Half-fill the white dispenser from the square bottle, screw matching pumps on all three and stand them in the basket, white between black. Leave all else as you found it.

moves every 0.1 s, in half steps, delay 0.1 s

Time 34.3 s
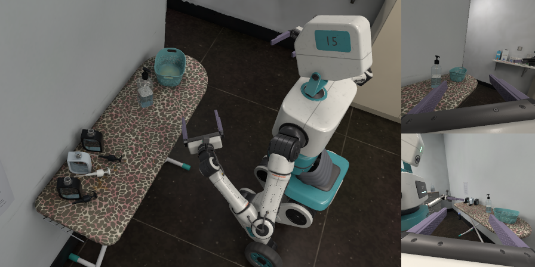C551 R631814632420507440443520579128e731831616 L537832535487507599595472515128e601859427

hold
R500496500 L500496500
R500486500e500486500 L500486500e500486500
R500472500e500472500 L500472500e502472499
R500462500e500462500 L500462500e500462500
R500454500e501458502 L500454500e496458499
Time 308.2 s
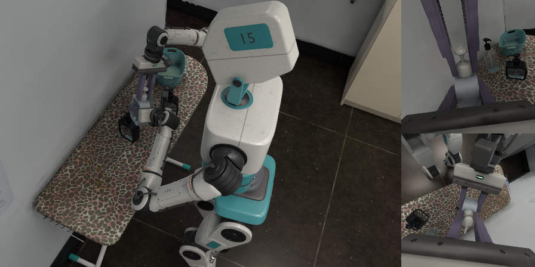C551 R478811534481594472420469448029e542781597 L472827537449553568586530542045e493813420

hold
hold
hold
hold
hold
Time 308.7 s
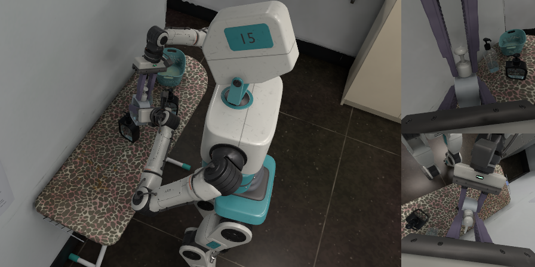C551 R478811534481594472420469448029e542781597 L472827537449553568586530542045e493813420

hold
hold
hold
hold
hold
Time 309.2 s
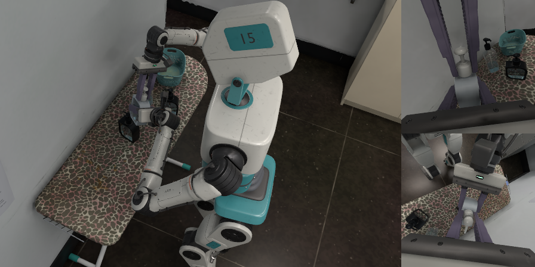C551 R478811534481594472420469448029e542781597 L472827537449553568586530542045e493813420

hold
hold
hold
L498500501501494502535
hold
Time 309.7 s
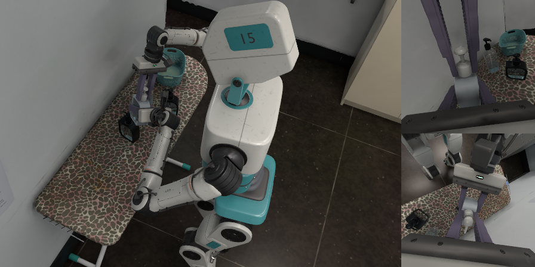C551 R478811534481594472420469448029e542781597 L472827537449553568586530542045e493813420

hold
R500498500
hold
L499500498
R499498503 L501500497
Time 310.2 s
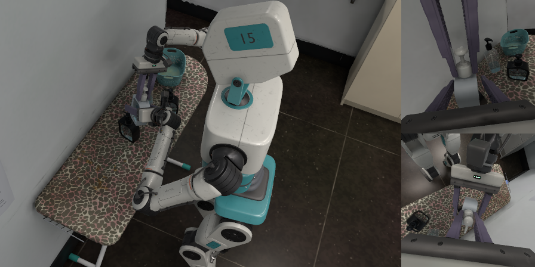C551 R478811534481594472419469451029e541782597 L471827537447552567585530544080e493814421

R491498518 L508498487
R483494536 L517496471
R481490555501496502500 L528492452
R491488571503492501500 L534490438e511512452
R525484580507486502500 L529488424
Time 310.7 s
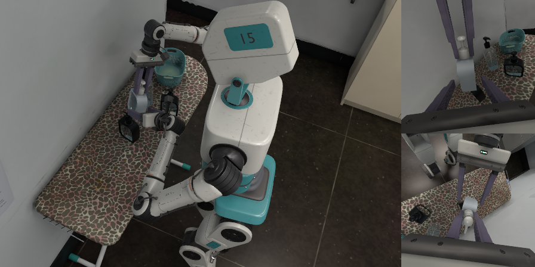C551 R475810544482594472420469449029e543780598 L476825529447552567585530544080e494815416

R558482584511478502500 L518490416
R578484585513472502500 L492494416
R582486586515470501500 L466498419
R578490592515468499500 L455498425
R571496596515466499500 L460498433e509468416
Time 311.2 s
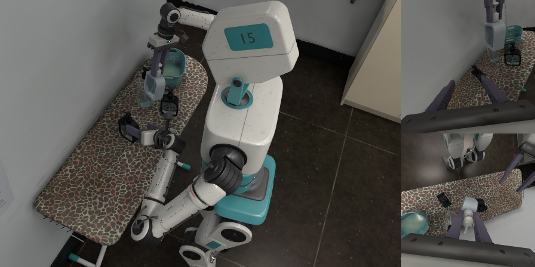C551 R494805570486597480438475426029e568772608 L474824504447552567585530544080e495810389

R560502600515466499500 L470500451
R548506604515466499500 L480502467
R535512608514466497500 L488500483
R526518612514464497500
R514526614512464498500 L498500501
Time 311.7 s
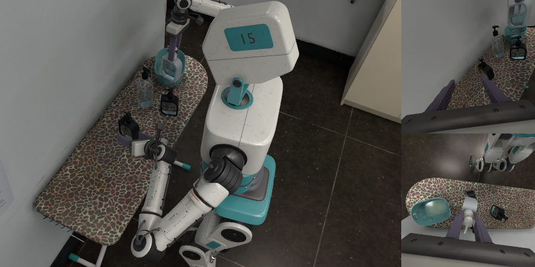C551 R506807597492599488463485408029e582765609 L469823496447552567585530544080e497805378

R504530615512466498500
R490536613513466495500e466514501
R481538612513468495500
R476538603511470496500
R474536589509474497500
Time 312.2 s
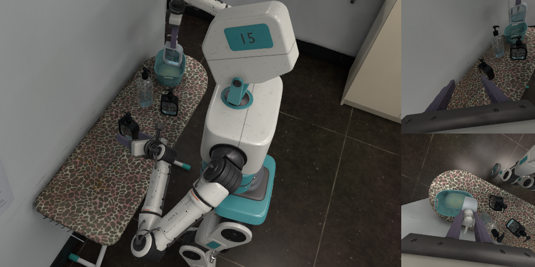C551 R504818631498600496496496400029e574769609 L469824496447552567584530544080e497805379

R476526565508482497500
R483516542506488500500
R490508520504492501500
R496502506
hold
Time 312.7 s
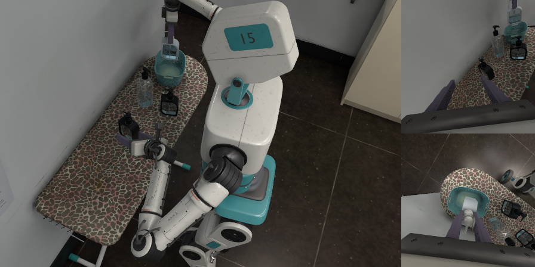C551 R501822641500600500507500400029e566771608 L469824496447552567584530544080e497805379

hold
hold
hold
R497498499
hold
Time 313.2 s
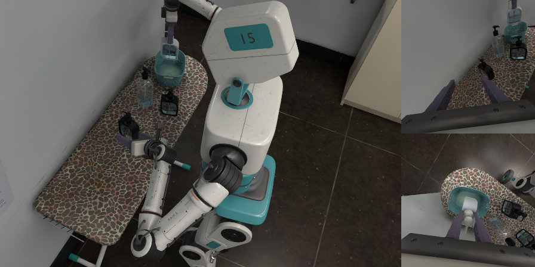C551 R500822641500600500507500400029e566771608 L469824496447552567584530544080e497805379

hold
hold
hold
hold
hold
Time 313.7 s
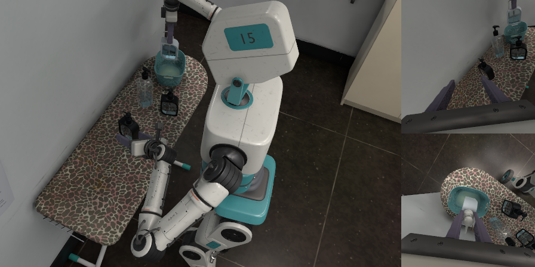C551 R500822641500600500507500400029e566771608 L469824496447552567584530544080e497805379

hold
hold
hold
hold
hold
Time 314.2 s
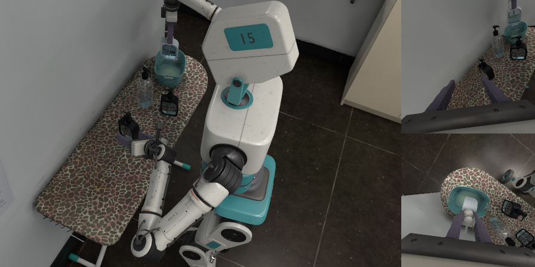C551 R500822641500600500507500400029e566771608 L469824496447552567584530544080e497805379

hold
hold
hold
hold
hold
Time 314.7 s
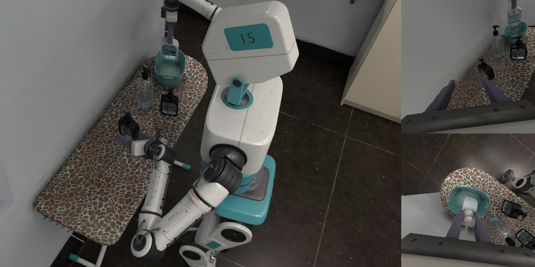C551 R500822641500600500507500400029e566771608 L469824496447552567584530544080e497805379

hold
hold
hold
hold
hold
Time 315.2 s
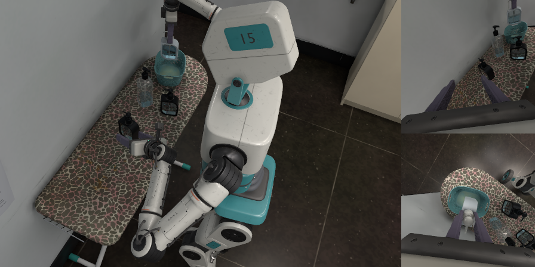C551 R500822641500600500507500400029e566771608 L469824496447552567584530544080e497805379

hold
hold
hold
hold
hold
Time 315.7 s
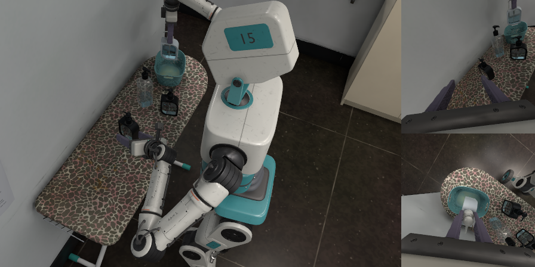C551 R500822641500600500507500400029e566771608 L469824496447552567584530544080e497805379

hold
hold
hold
hold
R500516500
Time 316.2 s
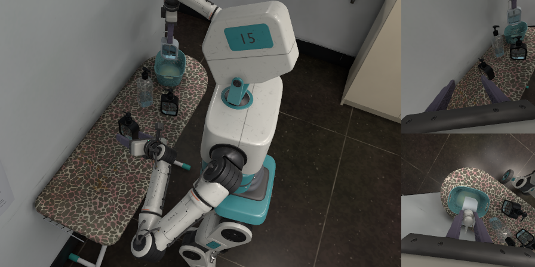C551 R500822641500600500507500400029e566771608 L469824496447552567584530544080e497805379

R500534500
R502550499
R502556499
R503554501
R500548500
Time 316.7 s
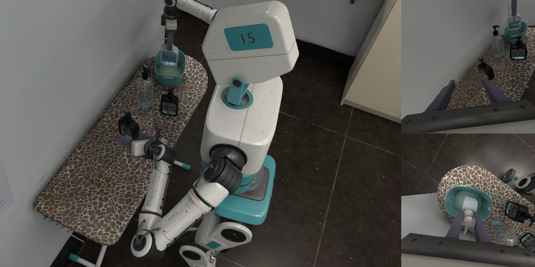C551 R500834641500600500507500400029e567774607 L469824496447552567584530544080e497805379

R500544500
R500540500
R500532500
R500528500
R502526499
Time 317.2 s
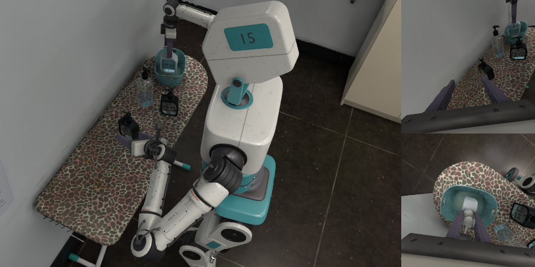C551 R500846641500600500507500400029e567778607 L469824496447552567584530544080e497805379

R500524500
R500522500
R500520500
R500516500
R500514500500500500522
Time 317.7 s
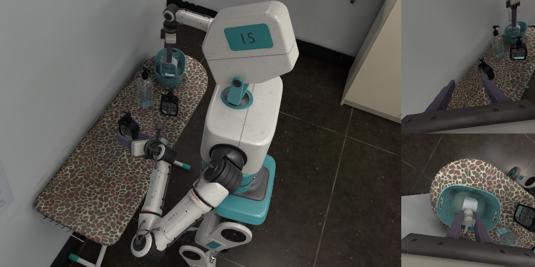C551 R500852641500600500507500400029e567780606 L469824496447552567584530544080e497805379

hold
hold
hold
hold
hold
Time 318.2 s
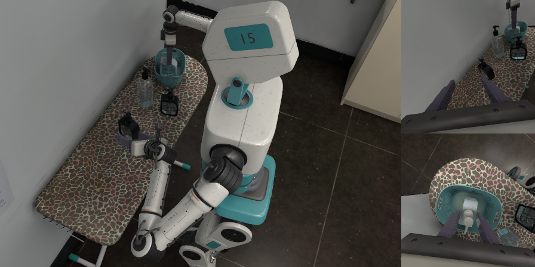C551 R500854641500600500507500400051e567780606 L469824496447552567584530544080e497805379

R500498500
R500480500
R500458500
R502438499
R501430496
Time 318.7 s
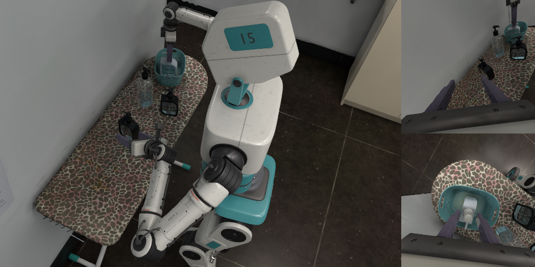C551 R500847641500600500507500400051e567779606 L469824496447552567584530544080e497805379

R502434474499500504500
R508444449500502506508
R512462418501506510500
R514480392501508515509
R516492380499506515500
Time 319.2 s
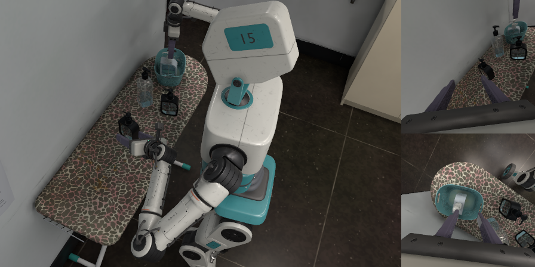C551 R503832624491600502503503400060e583769609 L469824496447552567584530544080e497805379

R517498376496506514500
R517504376496508514500
R515510378497508516500
R514516387496506514500
R512516401496506512500
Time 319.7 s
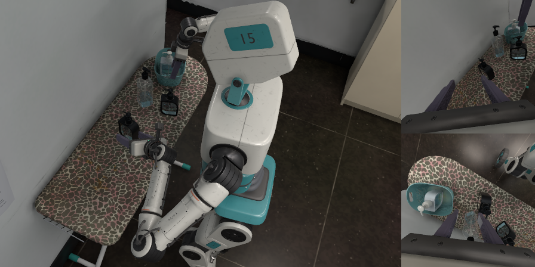C551 R507833591478597503496502400060e594756608 L469824496446552567584530544080e497805379

R508514425497504510500
R506510449498502507500
R504506473
hold
hold
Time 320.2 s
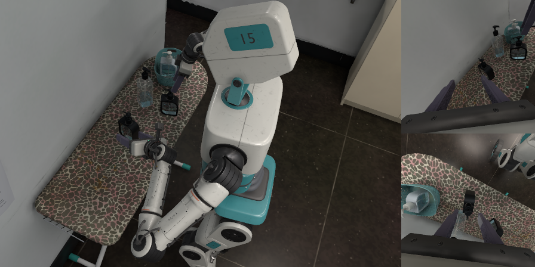C551 R509836579473596503494501400060e595755607 L469824496447552567584530544080e497805379

hold
hold
hold
R501500502
hold
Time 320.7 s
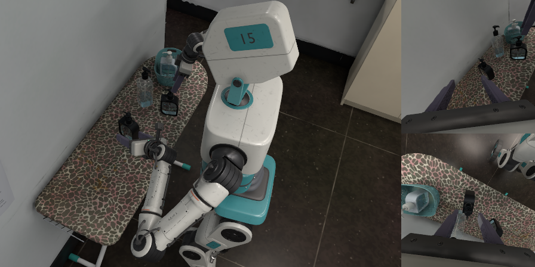C551 R509836579473596502494501400060e595755607 L469824496447552567584530544080e497805379

R501502502
hold
hold
hold
hold
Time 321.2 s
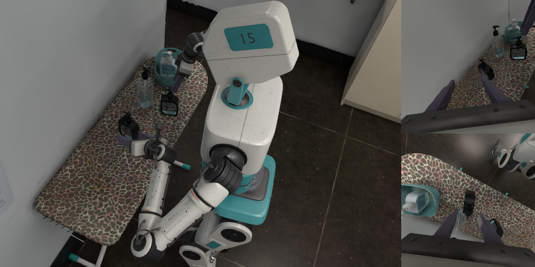C551 R509836580473596502494501400060e595755607 L469824496447552567584530544080e497805379

hold
hold
hold
hold
hold
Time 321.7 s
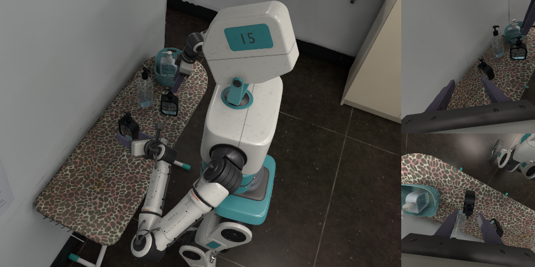C551 R509836580473596502494501400060e595755607 L469824496447552567584530544080e497805379

hold
hold
hold
hold
hold
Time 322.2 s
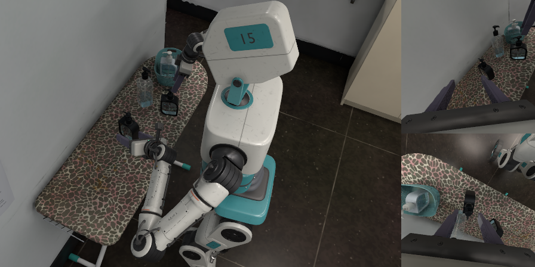C551 R509836580473596502494501400060e595755607 L469824496447552567584530544080e497805379

hold
hold
hold
hold
hold
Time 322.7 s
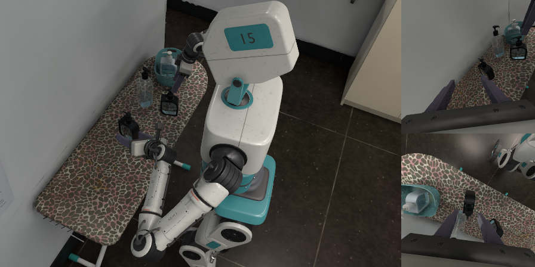C551 R509836580473596502494501400060e595755607 L469824496447552567584530544080e497805379

hold
hold
hold
hold
hold
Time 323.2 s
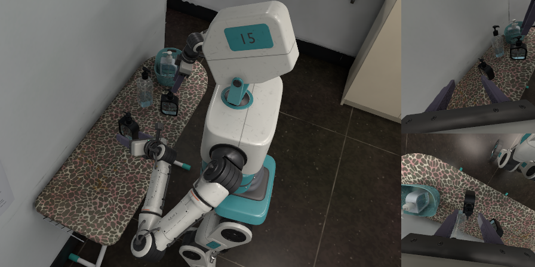C551 R509836580473596502494501400060e595755607 L469824496447552567584530544080e497805379

hold
hold
hold
hold
hold
